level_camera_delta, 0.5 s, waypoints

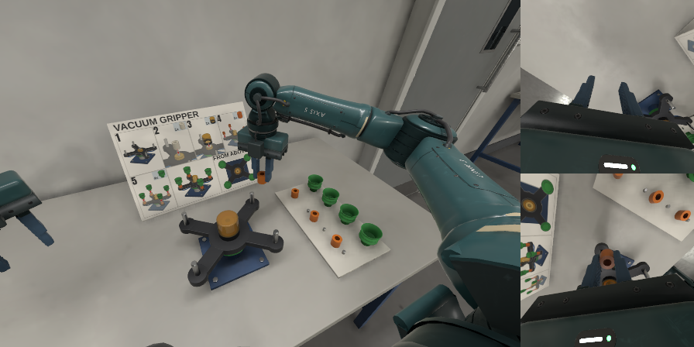R 6 324 424, 0 100 -1, 90 0 -44, 23. L -383 297 189, 0 100 0, 58 0 81, 44. Base. Camera 500, 0 60 80, 100 0 0

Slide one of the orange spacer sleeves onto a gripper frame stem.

R467498486500500500492 L500500500 B500500500
